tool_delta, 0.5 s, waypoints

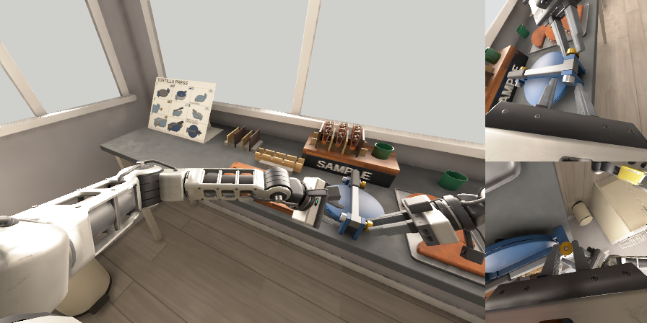R 322 376 269, -74 63 23, -46 -23 -86, 24. L 248 378 309, 83 55 7, -37 63 -68, 35. Base. Head 24 34. Camera 437, 0 56 83, 100 0 0

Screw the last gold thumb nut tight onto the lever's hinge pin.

R501502502566500422476 L499499499430500430491 B500500500
